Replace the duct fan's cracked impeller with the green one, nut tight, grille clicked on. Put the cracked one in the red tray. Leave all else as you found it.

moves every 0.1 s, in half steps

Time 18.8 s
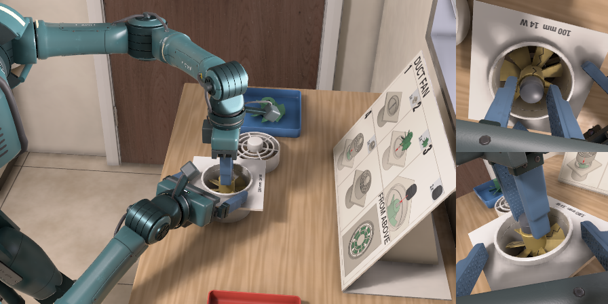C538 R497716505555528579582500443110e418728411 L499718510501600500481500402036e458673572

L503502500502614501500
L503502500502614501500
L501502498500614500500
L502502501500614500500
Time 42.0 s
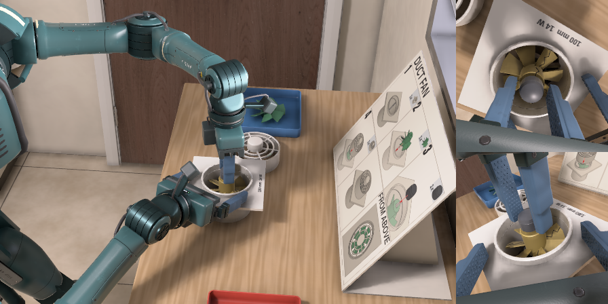C538 R497716505555528579582500443110e418728411 L500717510501600500506500400036e458672572

L502504501500614500500
L503502500502614501500
L503502500502616501500
L503502500500614500500
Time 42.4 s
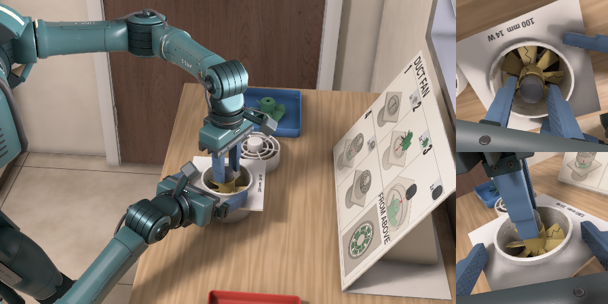C538 R497716505555528579582500443110e418728411 L499717510500600500430501429036e458671572

L502502501500614500500
L502502501500616500500
L503502500502616501500
L503502500502614501500
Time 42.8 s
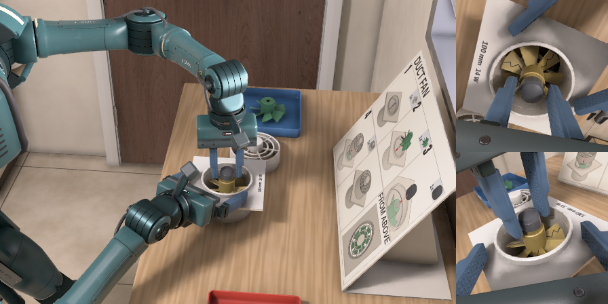C538 R497716505555528579582500443110e418728411 L500717510501600500400501504036e458670572

L503502500502614501500
L502502501500616500500
L502502501500614500500
L503502500502614501500
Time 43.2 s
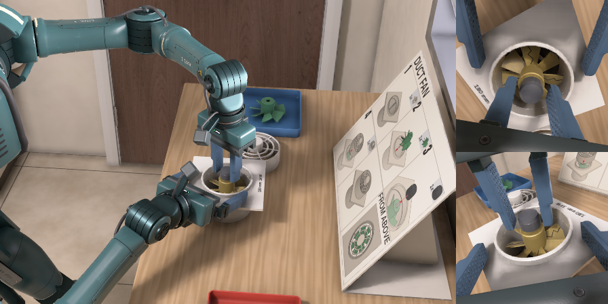C538 R497716505555528579582500443110e418728411 L499717510501600500436500577036e458669573

L503502500502614501500
L503502500500614500500
L502502501500612500500
L503502500502604501500
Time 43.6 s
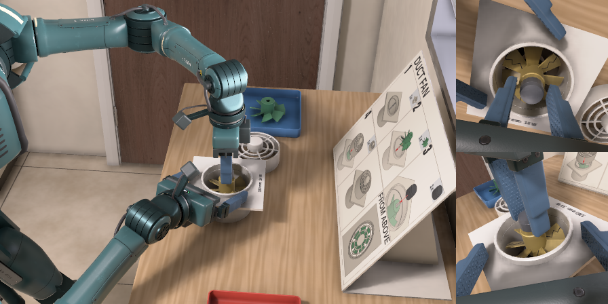C538 R497716505555528579582500443110e418728411 L499717510501600500512500599036e458669573

L503502500502590501500
L503502500502556501500
L502502501
hold
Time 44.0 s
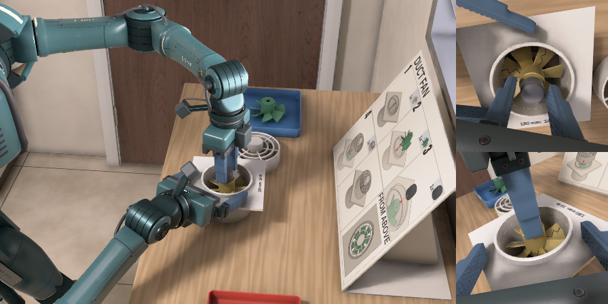C538 R497716505555528579582500443110e418728411 L499717510500600500544500590036e458668572

L503502500499500502500
hold
hold
L502502501500500500464
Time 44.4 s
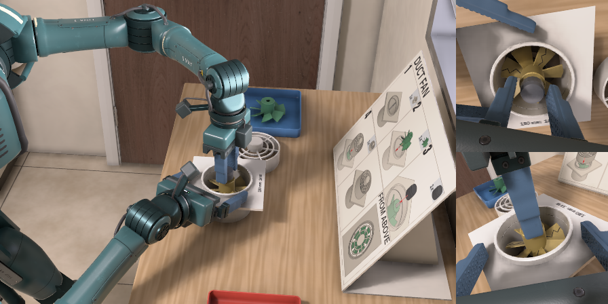C538 R497716505555528579582500443110e418728411 L499717510500600500545500590035e458668572

hold
hold
hold
L503502500500496500500
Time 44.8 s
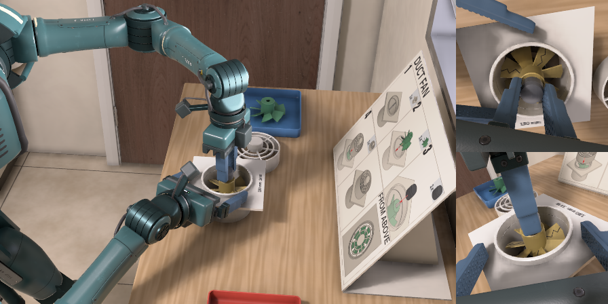C538 R497716505555528579582500443110e418728411 L499717510500600500544500590026e458668572

L503502500500468500500
L503502500500434500500
L503502500500408500500
L503502500500394500500
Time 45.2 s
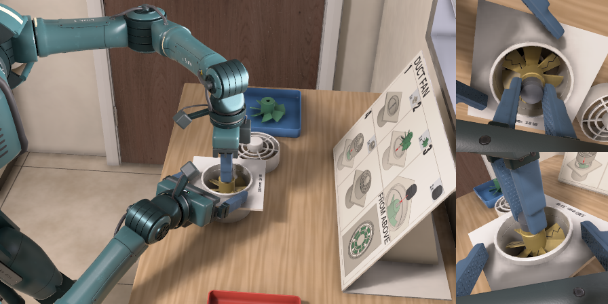C538 R497716505555528579582500443110e418728411 L499717510500600500495500600026e458669572

L503502500498388499500
L503502500498384499500
L503502500500386500500
L503502500498384499500
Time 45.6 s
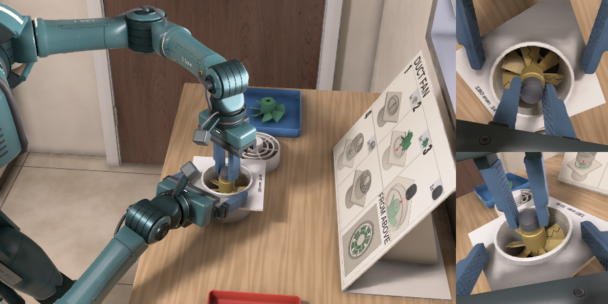C538 R497716505555528579582500443110e418728411 L499717510500600500423500564026e458669572

L503502500498386499500
L502502501498386499500
L502502501498384499500
L502502501498384499500
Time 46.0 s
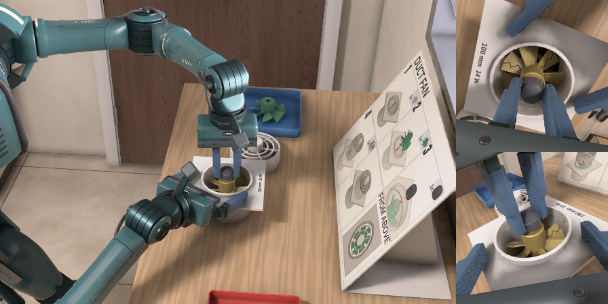C538 R497716505555528579582500443110e418728411 L500717510500600500401500485026e458670572

L502502501498386499500
L502502501498386499500
L502502501500386500500
L500502500500386500500
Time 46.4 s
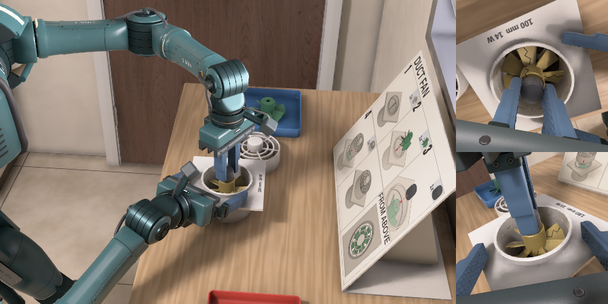C538 R497716505555528579582500443110e418728411 L500717510500600500444500417026e458670572

L500502500500386500500
L500502500500386500500
L500502500500384500500e500514497
L500502500500384500500
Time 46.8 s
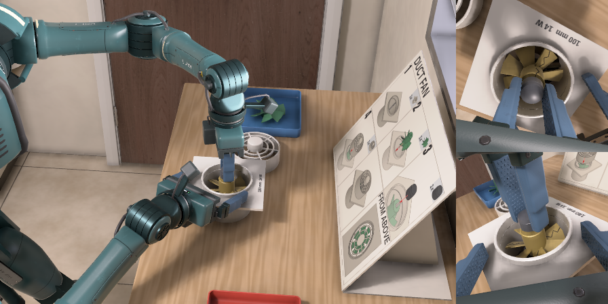C538 R497716505555528579582500443110e418728411 L500717510500600500524500403026e458672572

L500502500499386502500
L500502500499386502500
L500502500500386500500
L501500498498386499500
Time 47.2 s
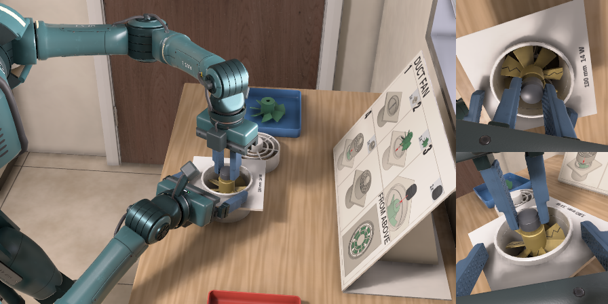C538 R497716505555528579582500443110e418728411 L500716510500600501588500452026e458674571

L501500498499396502500
L501500498499412502500
L501500498500444500500
hold
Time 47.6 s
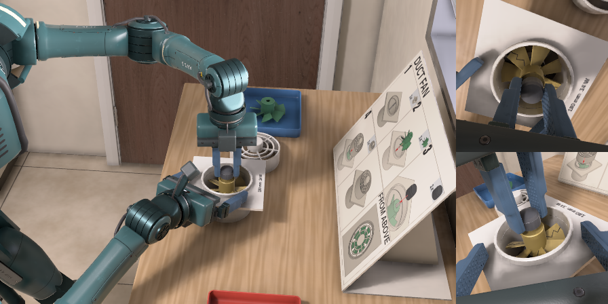C538 R497716505555528579582500443110e418728411 L499716510500600501600500504026e458675571

hold
L501502498499500502500
hold
L501500498
L501492498
L502482501500506500500
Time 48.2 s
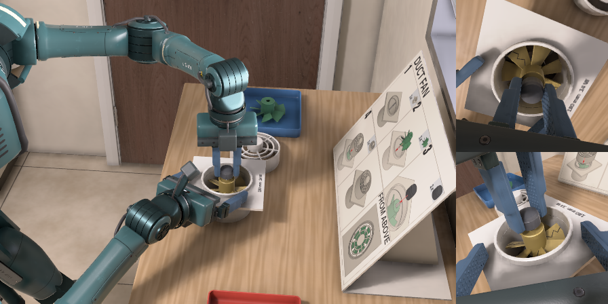C538 R497716505555528579582500443110e418728411 L499715510500600500600500504026e458674571

L497472518500526500500
L492470541500548500500e492468541
L485480571499566502500e481474570
L479494594500576503500e469490586
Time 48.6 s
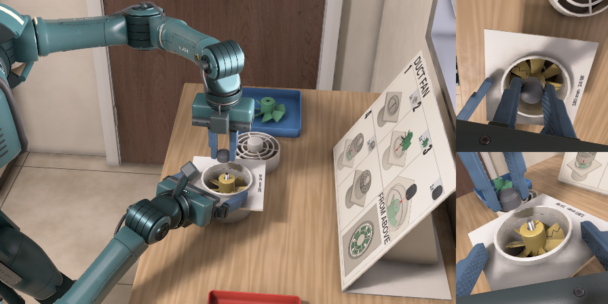C538 R497716505555528579582500443110e418728411 L497710518501600500596499474026e456669579

Re500500500 L476504604502580501500e460502592
L475508606502582501500
L479530594502588501500
L486554574500594500500
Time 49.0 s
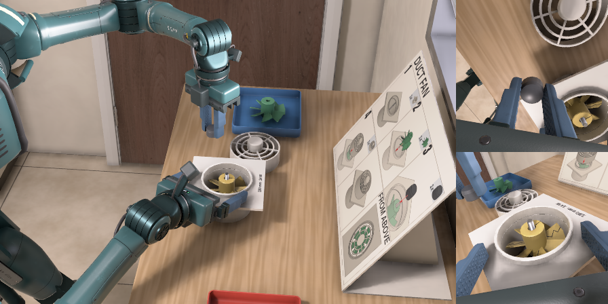C538 R496716505555528579582500443110e418728411 L492712540500600500564500423026e447671598

L491582546502592501500
L498596520502584501500
L502588504500566500500
L503568500500546500500
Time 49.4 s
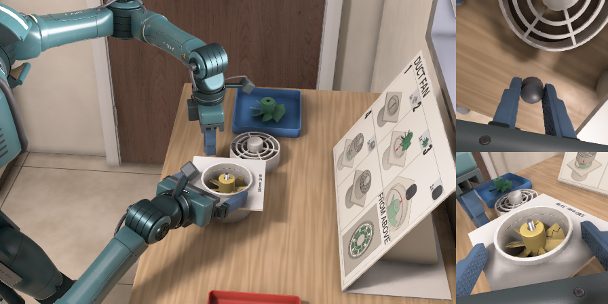C538 R497716505555528579582500443110e418728411 L490730546500600500510500401026e442678603

L503544500500526500500
L503530500
L503514500
hold
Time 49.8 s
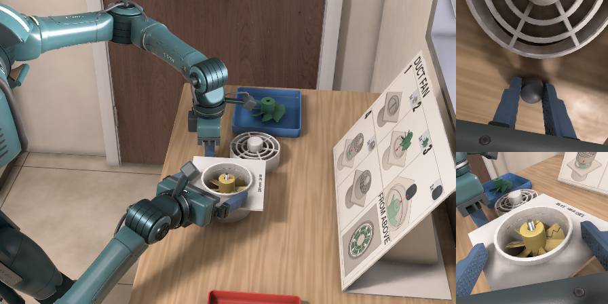C538 R497716505555528579582500443110e418728411 L490736546500600500499500400026e442681603

hold
hold
L502502501500500500525
hold
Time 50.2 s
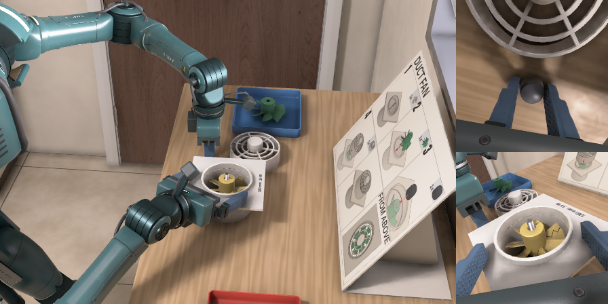C538 R497716505555528579582500443110e418728411 L490736546500600500499500400034e442681603

hold
L503502500
hold
hold
R501526498 L503496500
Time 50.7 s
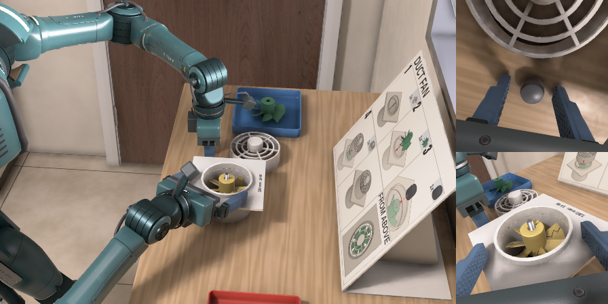C538 R497716505555528579582500443110e418728411 L490736546500600500499500400051e442681603

R501516498 L503484500
R501500498 L502466501498500499500
R502478501 L503442502499498494500
R504460508494502505500 L512426514501494488500
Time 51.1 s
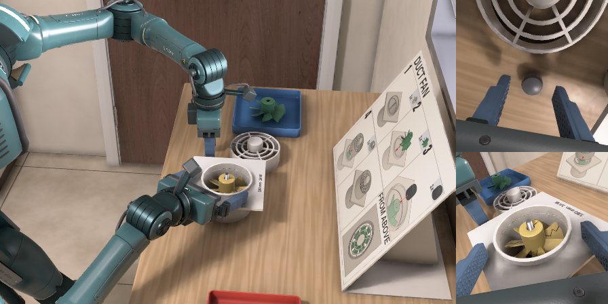C538 R497715504554532578582500443110e419727412 L491729546502600500499500400051e442678604

R506458512490506510500 L529422536502492484500
R509474511485510517500 L546440559501492481500
R509488509479514522500 L558466577501492481500
R506498505477516525500 L565488584500492483500
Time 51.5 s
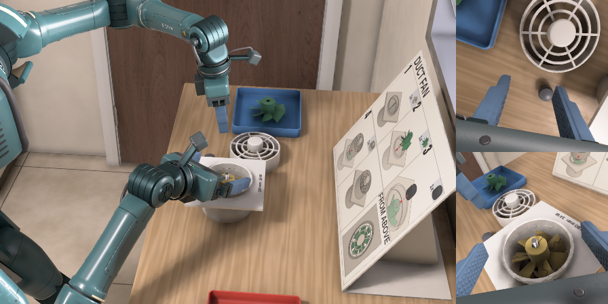C538 R498709507555545570578503437110e428723418 L500716557515599501505501400051e438673608

R505502504476516527500 L567498588500492483500
R503504502476516527500 L569500589503492482500
R502502504476516527500 L567500588503492482500e489492512
R504504505476516527500 L566502585500492483500
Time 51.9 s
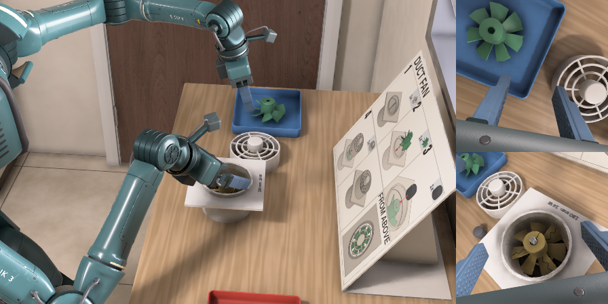C538 R499709507552567554569505428110e438716426 L514716575526596504511501401051e435672611

R504504505476516527500 L561506579501492481500
R503504507476516527500 L547512564502494484500
R503502507474516526500e538444540 L531516540501496488500
R503502507475516524500e538434530 L516516519
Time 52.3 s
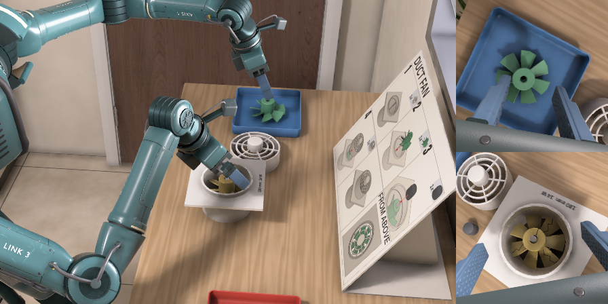C538 R500710509542584535559504419110e446706435 L524718589536593505515500401051e434673612

R502504504478514524500e534432525 L506510505
R500504503483512520500e526444522
R500500503488508513500
R500500503493504507500e510474507
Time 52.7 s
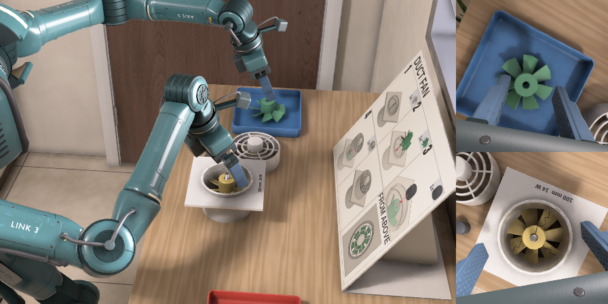C538 R500710509532593520551501414110e452694440 L524719590537593506515500401051e434673612

hold
R501500498499502502500e505486494
R500502500
hold
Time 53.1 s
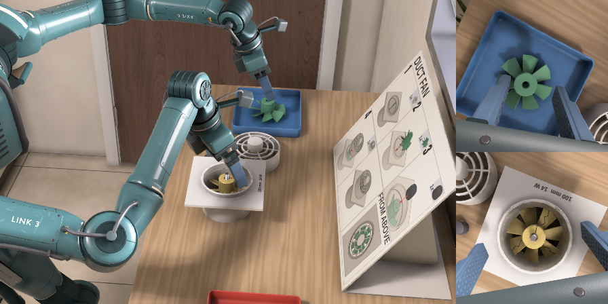C538 R501710509531594517549500413110e453691440 L524719590537593506515500401051e434673612

hold
R500500500
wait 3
L498498499
hold
hold
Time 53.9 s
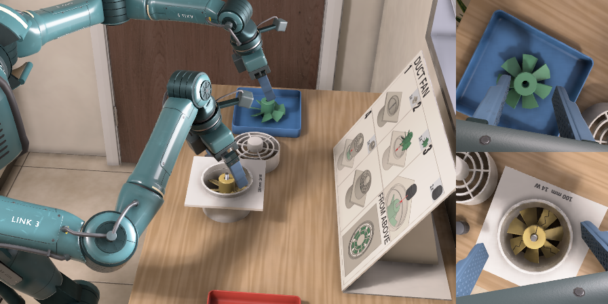C538 R500710510531593518549500413110e453691440 L524719590537593506515500401051e434673612

hold
R500506500500500500460 L501512506
R502512501500500500460 L500522510
R502516501500500500460 L500536510
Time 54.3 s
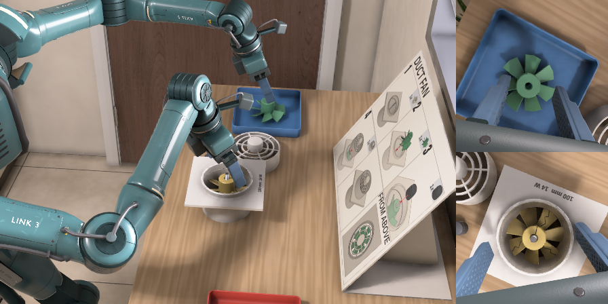C538 R501712510531593518549500413092e453692440 L524722591537593506516500401051e434674613

R502516501500500500460 L501542506
R501518498500500500460 L502538501
R501518498 L500530500
R500518500 L500516500
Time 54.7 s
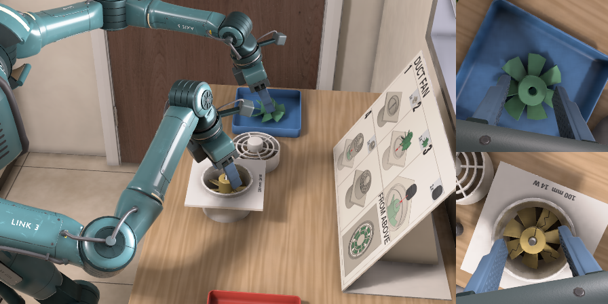C538 R501716510531594518549500413056e452693439 L524729591537593506515500401051e433677613

R499516502
R500516500
R500516500
R500516500
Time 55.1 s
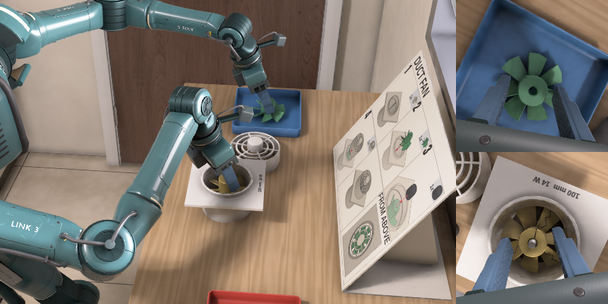C538 R501719510531594518549500413048e452695439 L524730591537593506515500401051e433677613

R500514500
R501508498
R500504500
hold
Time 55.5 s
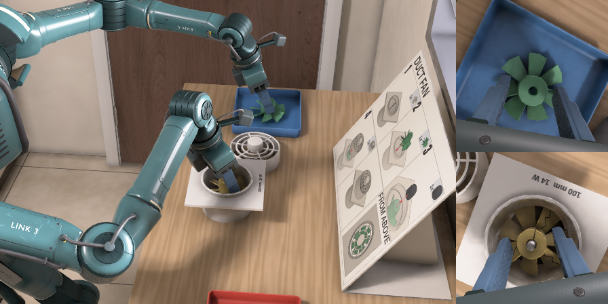C538 R501721510531594518549500413048e451696438 L524730591537593506515500401051e433677613

hold
hold
R500500500500500500460 L500500500500500500460
R500500500500500500460 L500500500500500500460
R500500500500500500460 L500500500500500500460
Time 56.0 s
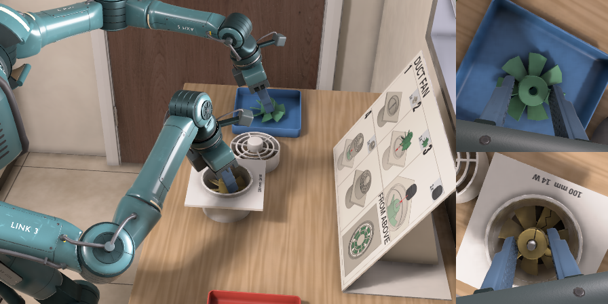C538 R501721510531594518549500413032e451696438 L524729591537593506515500401037e433677613

R500500500500500500464 L500500500500500500460
L500500500500500500467
hold
R500492500 L500494500
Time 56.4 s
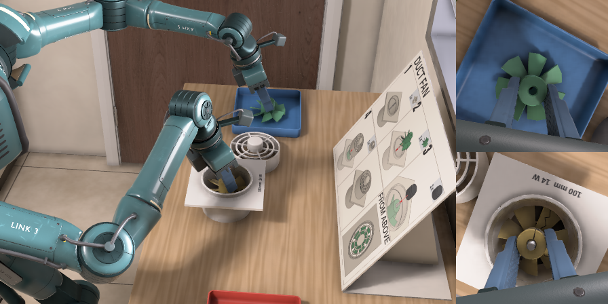C538 R501721510531594517549500413031e451696438 L524729591537593506515500401030e433677613

R500480500 L500480500
R500464500 L500454497500504500500
R500450500 L497428490500512500500
R500440500 L491414471500518500500
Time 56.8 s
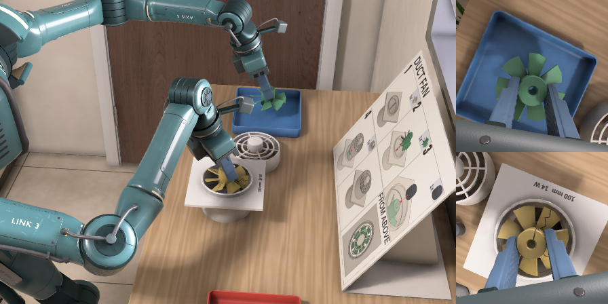C538 R501712510531593518549500413031e453693439 L524718590537593504510500401030e433674613

R500438500 L483414445500522500500
R502440487500504500500 L476434421502522501500
R505442466500510500500e510454473 L472460403502522501500
R510454438500516500500e506452440 L468482395500520500500
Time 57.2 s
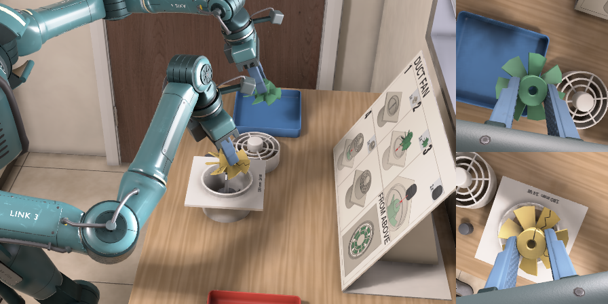C538 R501700505532593516545500411031e455684438 L519706573537593498494501400030e435670612

R513474408500518500500e499466420 L466494391500518500500
R514492392500518500500e489478406 L467498389500518500500
R516500386500520500500e483486408 L467500389500518500500
R515500385499520502500 L466500391499518502500
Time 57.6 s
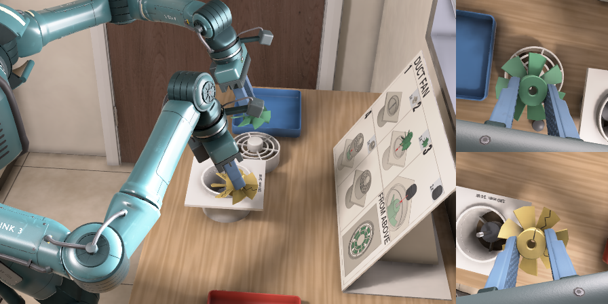C538 R504698483534593512532500405031e453679420 L512706549537593494481501402030e440670607

R513500386499518502500 L466500391499518502500
R515502387500518500500 L467502389500518500500
R515506387500520500500 L467500389500518500500
R515510387500522500500 L468500395500518500500e535490449
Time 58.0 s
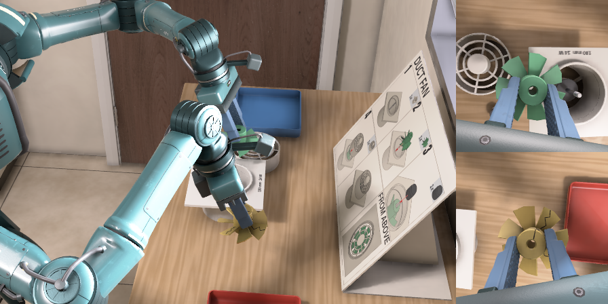C538 R507698459535593507519501402031e447680404 L505706526535593489469500405030e447670597

R514518389499524502500e482508467 L468500400500518500500e532492446
R513528391499524502500e462510447 L474500420500514500500
R512542395498526499500 L483500445500508500500
R509560410500524497500 L491502471499504502500
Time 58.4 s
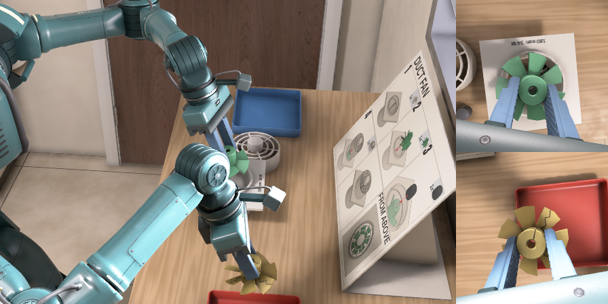C538 R510705436536593500500500400031e439682393 L500706511534593486461501408030e453669587

R507572436500520500500 L497500488
R505568459500516500500
R501550481498510499500
R501528496498504499500
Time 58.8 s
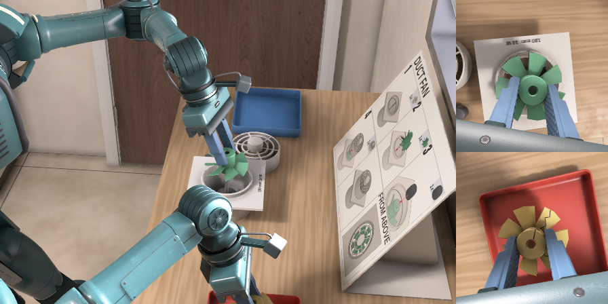C538 R511718428536593497491500400031e433687388 L500706510534593485460500408030e453669586

R500512500500502500500
hold
R500502500
hold
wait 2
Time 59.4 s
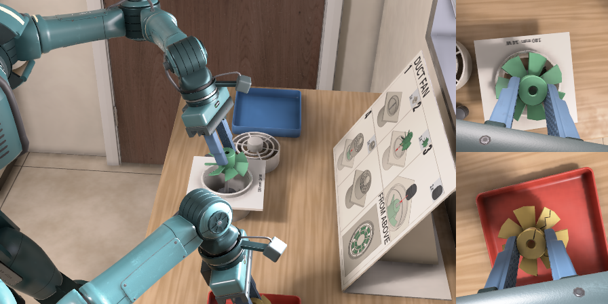C538 R511719428536593496490500401031e433688388 L500706510534593485460500408030e453669586

R497510498 L502506501
R496520495 L503512502
R496530495 L502518501
R498532496 L502518501
